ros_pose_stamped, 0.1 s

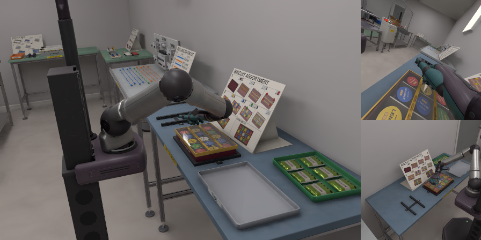R 393 118 905, -27 36 -89, -9 91 39, 0, tips 65 96 79, 22 60 90, 5 62 95, -12 57 90, -29 52 78. Base. Camera -31 -1223 1460, 25 91 -34, 95 -29 -7
pose: {position: {x: 0.3934, y: 0.1184, z: 0.9049}, orientation: {x: 0.072, y: -0.971, z: -0.194, w: 0.124}}
gripper: {position: 0.0000}
thumb: {thumb_x: 0.0646, thumb_y: 0.0959, thumb_z: 0.0795}
index: {index_x: 0.0219, index_y: 0.0599, index_z: 0.0900}
middle: {middle_x: 0.0050, middle_y: 0.0615, middle_z: 0.0947}
ring: {ring_x: -0.0120, ring_y: 0.0568, ring_z: 0.0897}
little: {little_x: -0.0292, little_y: 0.0521, little_z: 0.0776}
base: {forward: 0.0000, left: 0.0000, turn_left: 0.000}

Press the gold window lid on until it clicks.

pose: {position: {x: 0.3943, y: 0.0464, z: 0.8996}, orientation: {x: 0.038, y: -0.971, z: -0.204, w: 0.118}}
thumb: {thumb_x: 0.0642, thumb_y: 0.0963, thumb_z: 0.0800}
index: {index_x: 0.0228, index_y: 0.0597, index_z: 0.0906}
middle: {middle_x: 0.0050, middle_y: 0.0616, middle_z: 0.0948}
ring: {ring_x: -0.0126, ring_y: 0.0564, ring_z: 0.0889}
little: {little_x: -0.0292, little_y: 0.0521, little_z: 0.0777}
base: {forward: 0.0000, left: -0.0001, turn_left: 0.000}
